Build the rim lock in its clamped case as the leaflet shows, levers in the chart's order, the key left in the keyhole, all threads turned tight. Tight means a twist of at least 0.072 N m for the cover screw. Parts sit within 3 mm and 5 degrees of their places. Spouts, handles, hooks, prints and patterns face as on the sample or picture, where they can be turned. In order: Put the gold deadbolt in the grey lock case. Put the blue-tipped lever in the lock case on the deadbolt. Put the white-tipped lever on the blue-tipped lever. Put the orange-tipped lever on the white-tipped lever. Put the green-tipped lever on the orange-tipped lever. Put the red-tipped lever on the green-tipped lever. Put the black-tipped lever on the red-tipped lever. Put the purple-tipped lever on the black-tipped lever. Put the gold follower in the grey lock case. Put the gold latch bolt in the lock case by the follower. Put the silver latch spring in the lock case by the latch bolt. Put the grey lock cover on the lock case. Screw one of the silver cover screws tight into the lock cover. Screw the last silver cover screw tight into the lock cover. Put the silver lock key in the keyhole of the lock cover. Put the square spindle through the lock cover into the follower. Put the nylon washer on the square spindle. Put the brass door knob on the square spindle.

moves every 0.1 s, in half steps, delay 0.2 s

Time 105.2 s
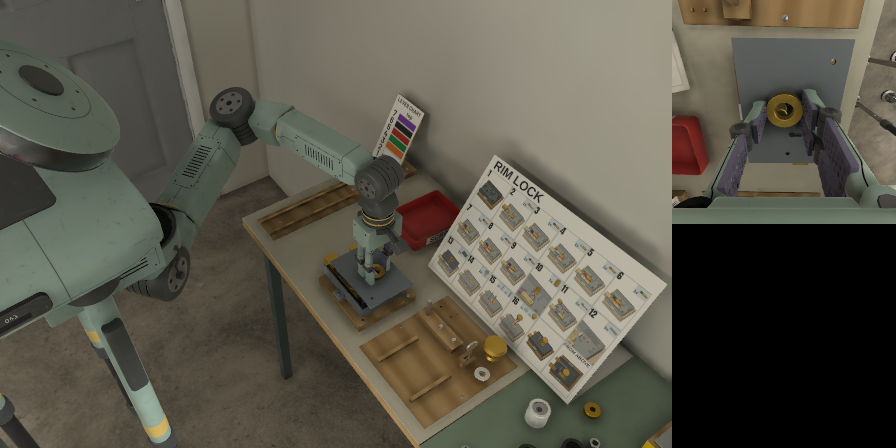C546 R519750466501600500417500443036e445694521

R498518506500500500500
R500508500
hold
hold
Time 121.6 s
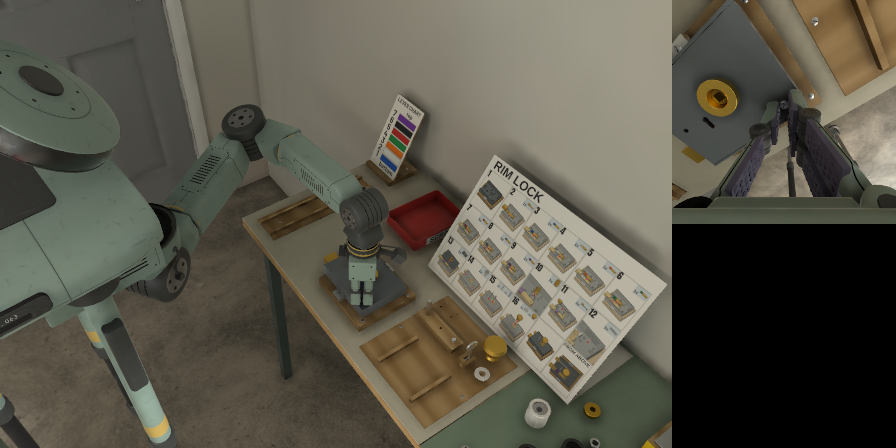C546 R513759453500600500471500404008e453707521

R507500505501620498500e509530499
R507500503499618497500e498494499
R508500501498618499500e498488499
R507500499500618500500e504506500
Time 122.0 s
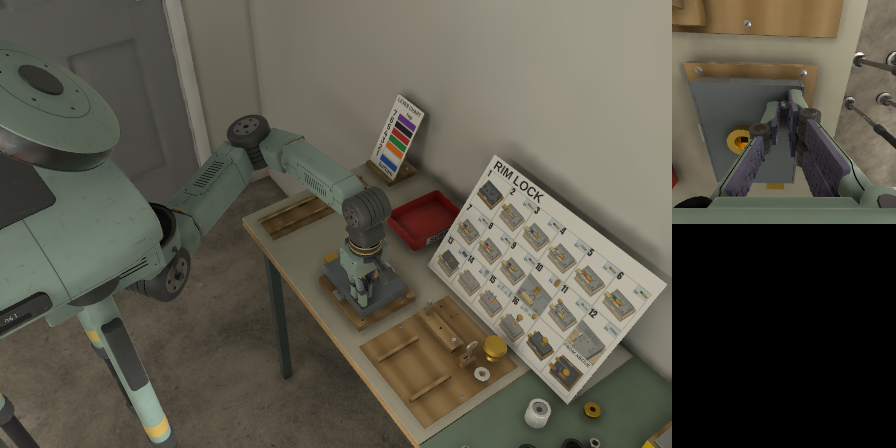C546 R514759454500600501407500462008e454711521

R507500499501620498500
R508500497499620497500e503496497
R506500496498616499500
R504500495501616498500
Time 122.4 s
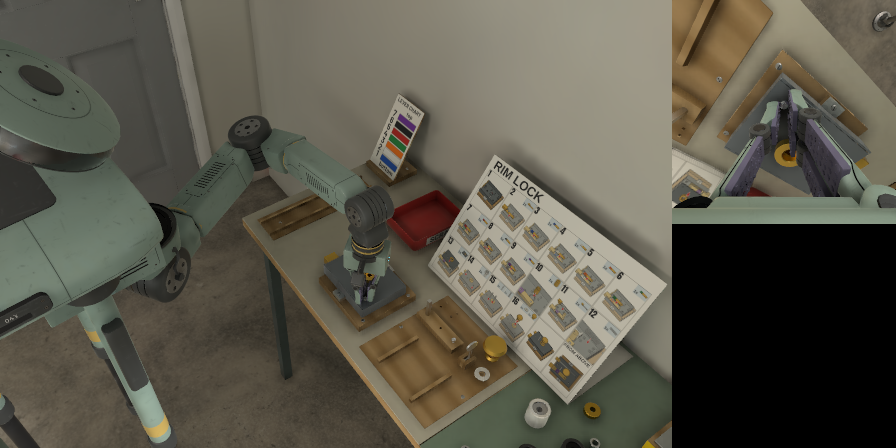C546 R515760454500600500413500550008e455712520

R503500493501618498500e505502498
R503500493500620500500e501480498
R500500494500618500500e500492500
R499500493498618499500
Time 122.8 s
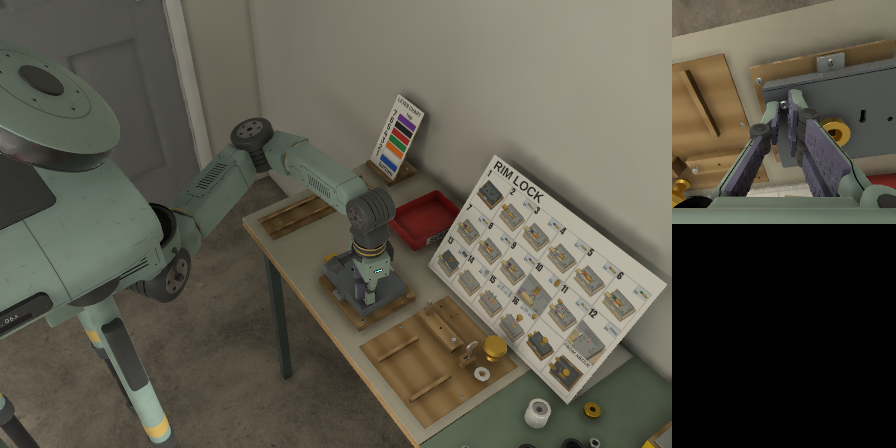C546 R516760453500600500483500599008e456711520

R498500495498610499500
R499500497500568500500
R500498500501522498500
hold
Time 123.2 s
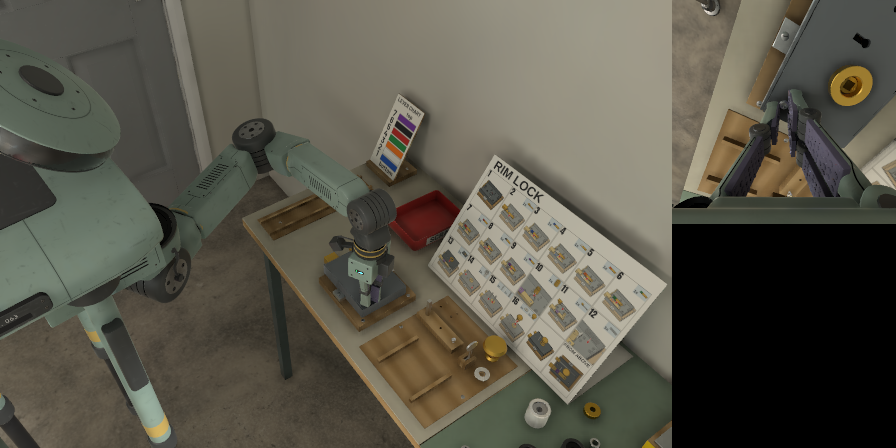C546 R516760452500600500561500579008e458714519

R500498500500500500500
R502498501500492500508
R501498503500450500500
R502496505500406500500
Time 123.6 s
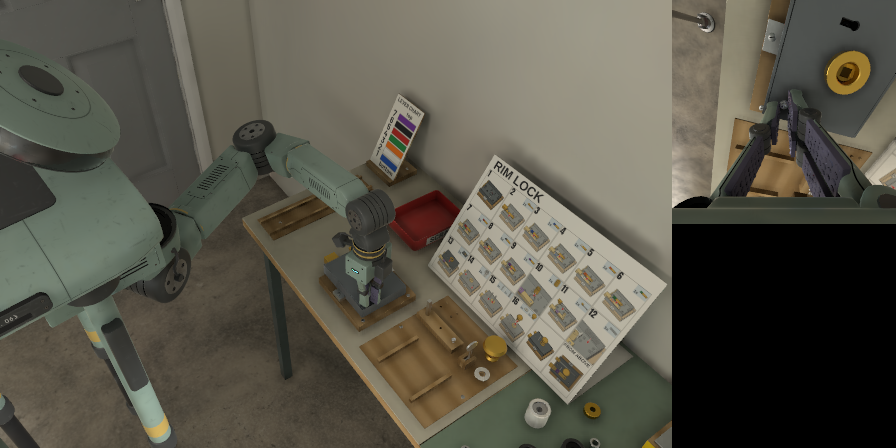C546 R516760452500600500564500577008e457714519

R502498505500386500500
R502500505499380502500
R500500506499382502500
R498500506500382500500
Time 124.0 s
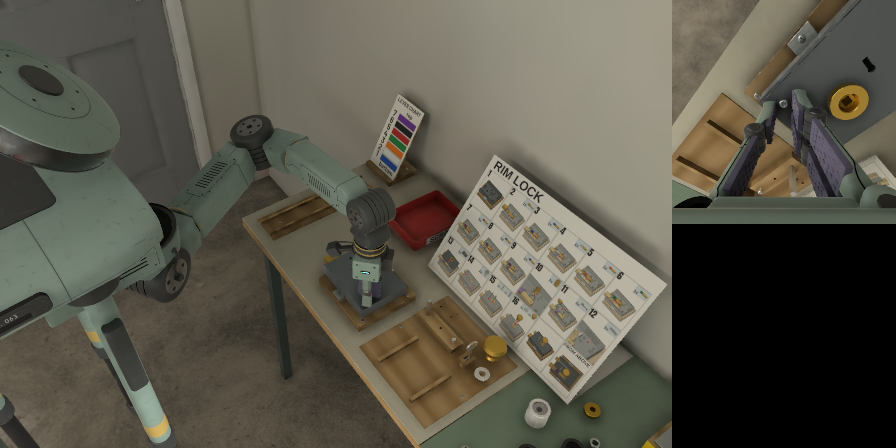C546 R516759453500600500500500600016e456709519

R496500505500382500500
R494500504500382500500
R494500504500380500500
R495500502500384500500
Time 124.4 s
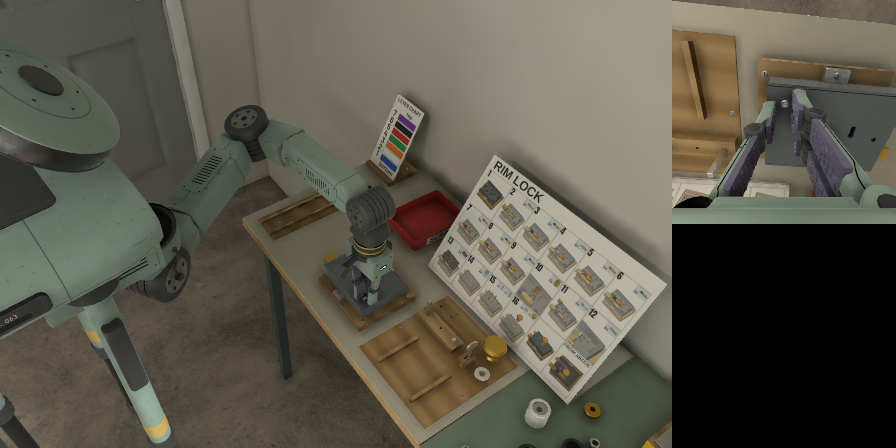C546 R516759454500600500422500562016e453702520

R494500500499382502500
R494498500499382502500
R494500500500382500500e490470493
R494500498500382500500e496496500
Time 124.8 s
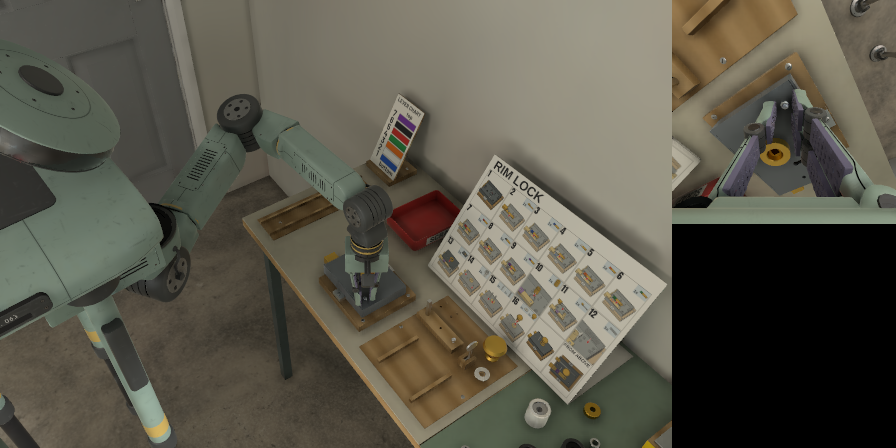C546 R514759454500600500402500478016e451694518

R496500494500382500500
R498500495500380500500e502502501
R499498493500382500500e504506502
R499500493500384500500e504504500
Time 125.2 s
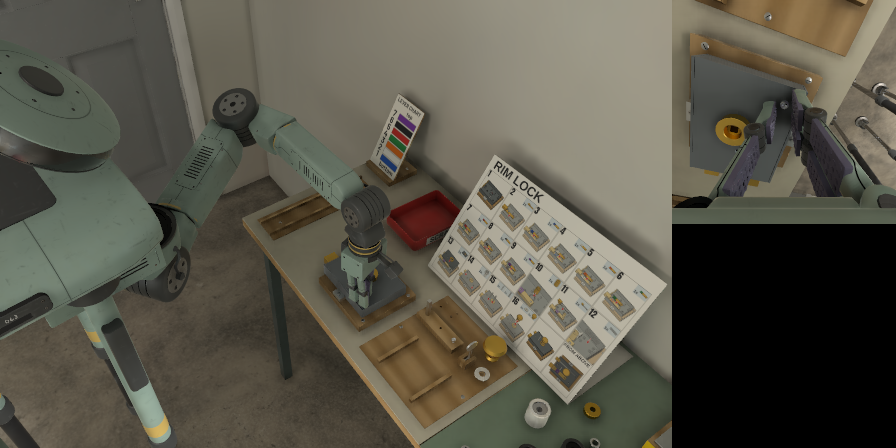C546 R513759454500600501457500410016e450693518

R500500494499382502500e505500498
R502500494499380502500e503498499
R504500495500380500500e505504498
R504500495500380500500e504494495
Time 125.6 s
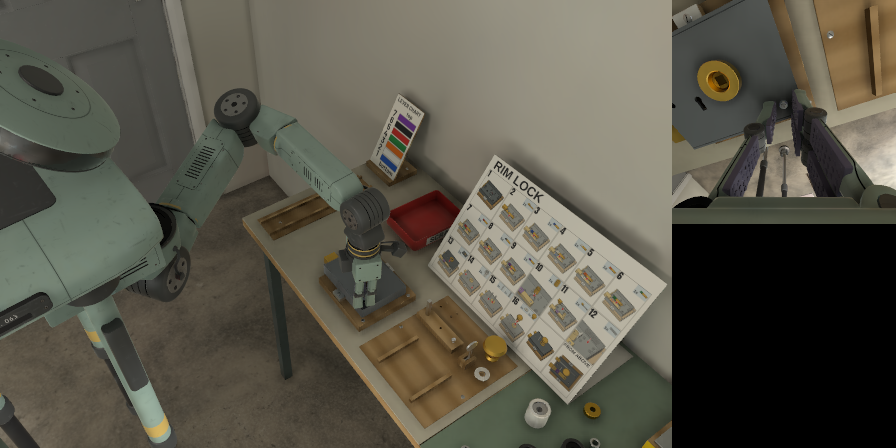C546 R513759452500600500542500409016e451693518

R506500496500384500500e507504499
R505502498500400500491e507506499
R500504500500478500500
R496502500500568500500
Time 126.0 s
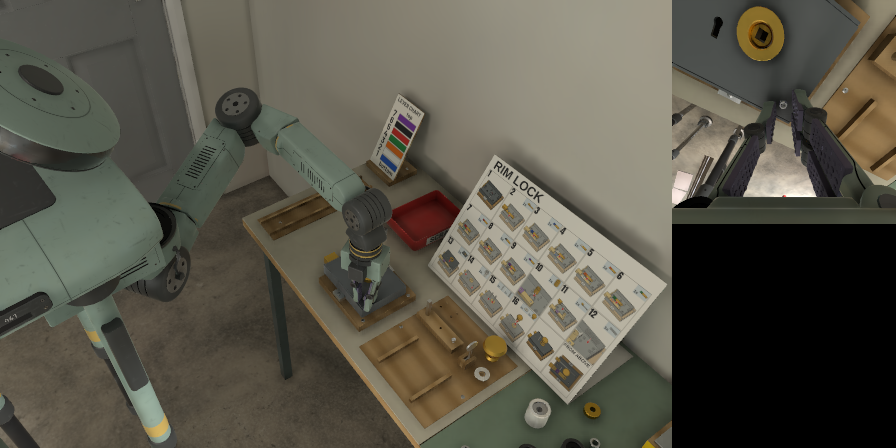C546 R514759451500600500597500475016e452694517

R495500502500612500500
R496500505500618500500
R498500506500620500500e504544510
R500500506500618500500
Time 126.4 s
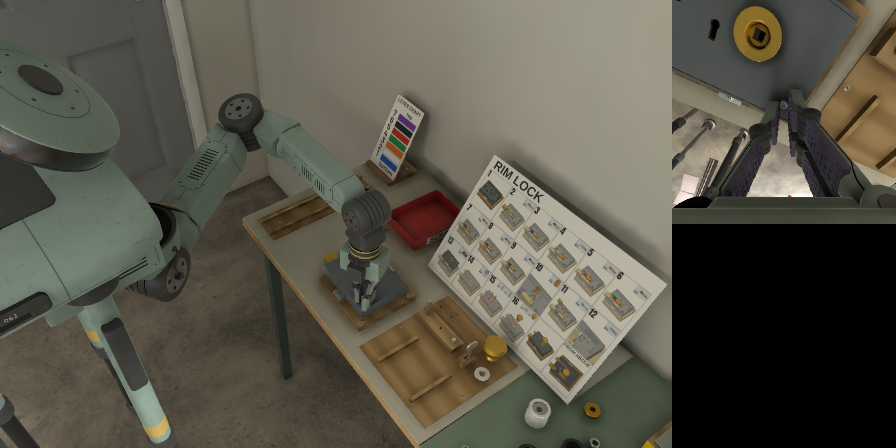C546 R513759452500600500574500433008e453699519

R500500506498620499500
R501500507499618497500
R504500506501618498500
R504500506501618498500
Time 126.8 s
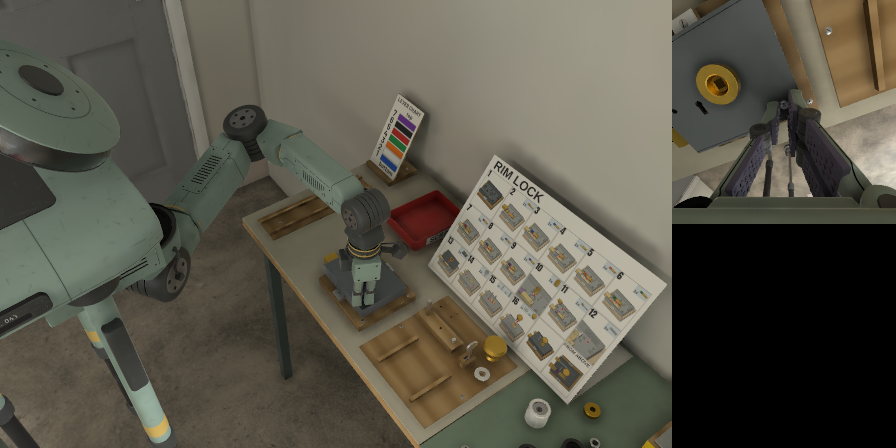C546 R513759453499600500493500400008e453707521

R505500504500618500500
R507500505500618500500e502508501
R507500503498616499500e497496501
R508500501499620497500e500502500
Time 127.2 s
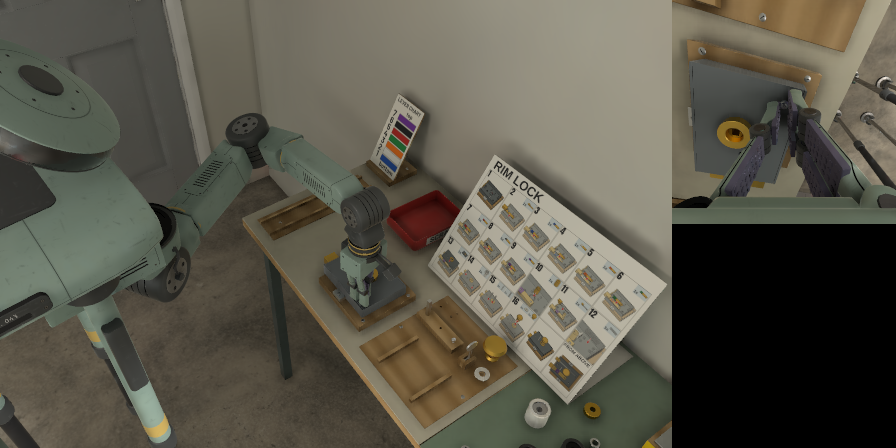C546 R514759454499600501418500443008e454711521

R506500500501618498500e507518499
R507500499501620498500e503494497
R508500497500616500500e501482498
R506500496500616500500
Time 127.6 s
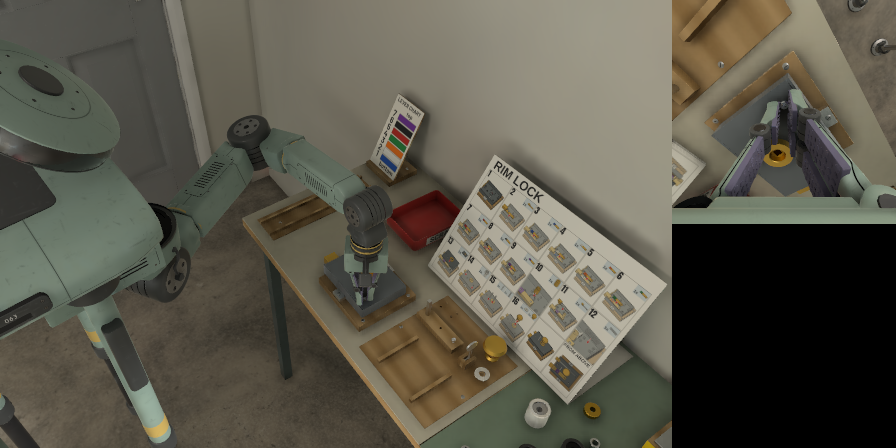C546 R515759454500600500404500529008e455712520

R504500495498618499500
R505500493499620497500e503496497
R503500493499620497500e502484496
R500500494501618498500e505506498
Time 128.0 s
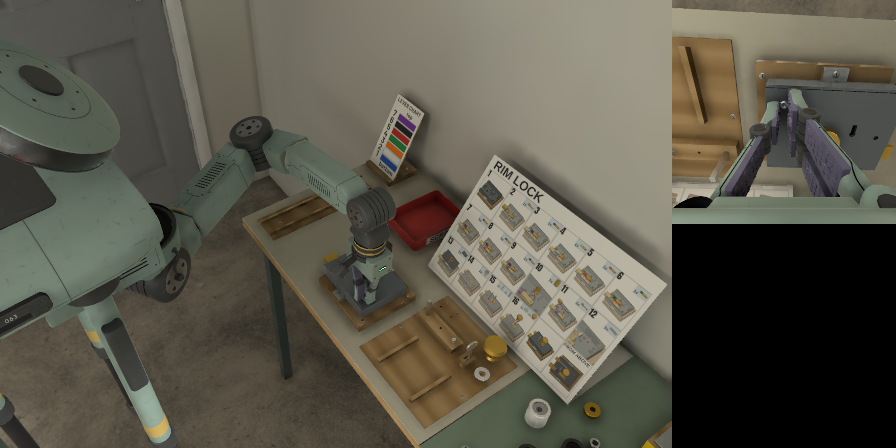C546 R516760453500600500462500592008e456712520

R500500494500616500500
R498500495500610500500
R499500497499570497500
R501500498498526499500
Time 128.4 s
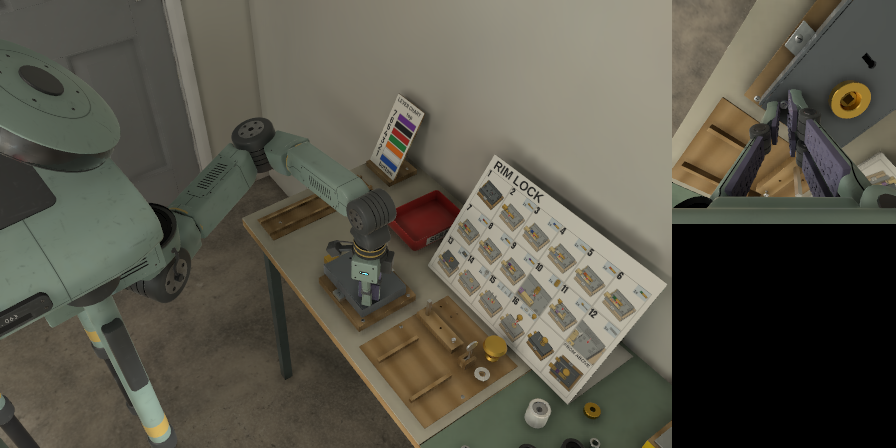C546 R516760452499600500547500588008e458714519

hold
hold
R503498503500448500508
R504498506500400500500
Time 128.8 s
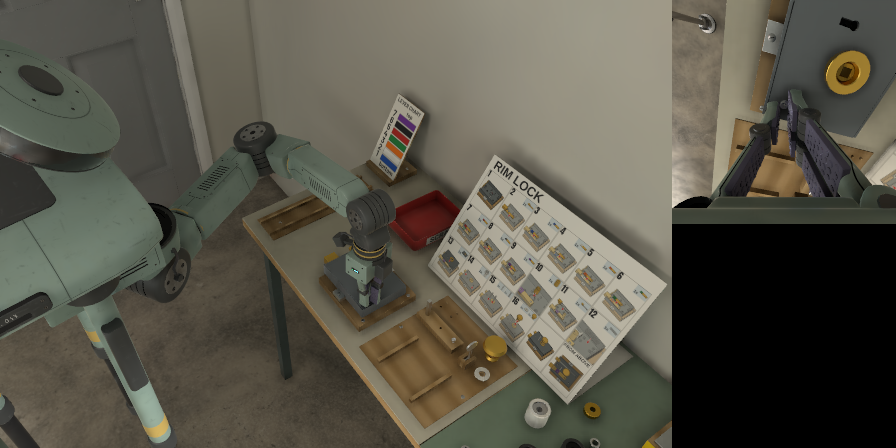C546 R516760452500600500565501576008e458715519

R502498505500382500500
R500498506500380500500
R498500506500380500500
R498500506499382502500
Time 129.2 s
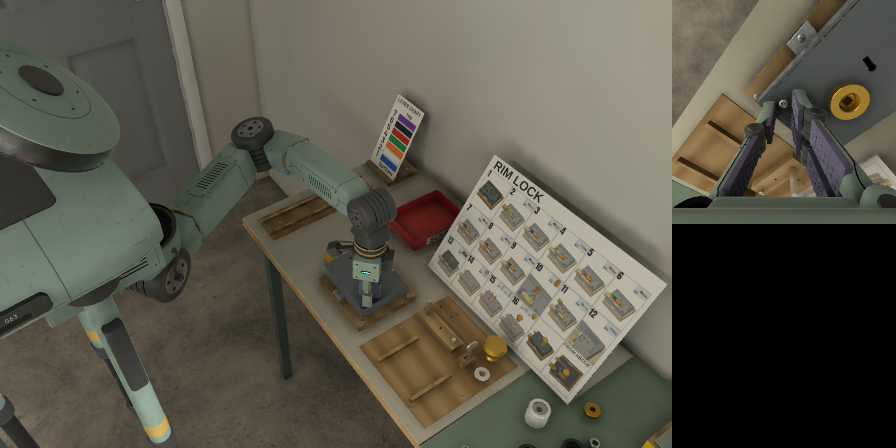C546 R516759453500600500500500600016e456710520

R498500506499382502500
R496500505500382500500
R494500504502384501500
R493500501500382500500
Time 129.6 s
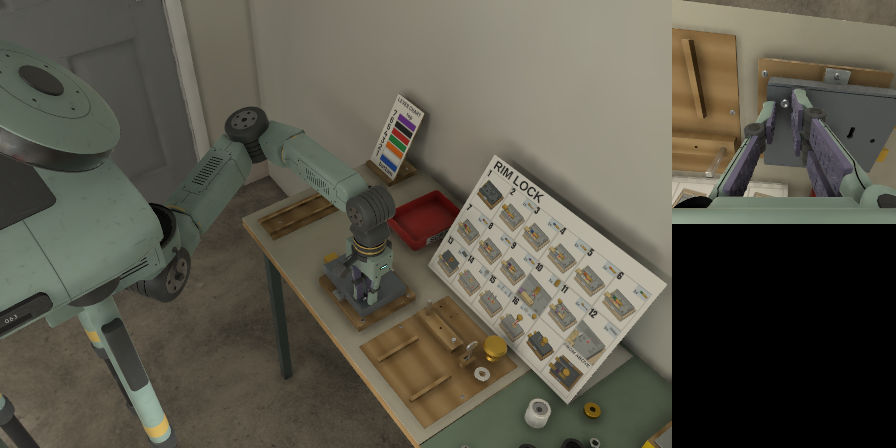C546 R516759454500600500422500563016e453703520

R494500500500380500500
R494500500499384502500
R494498498499384502500
R494500498500384500500e493478495
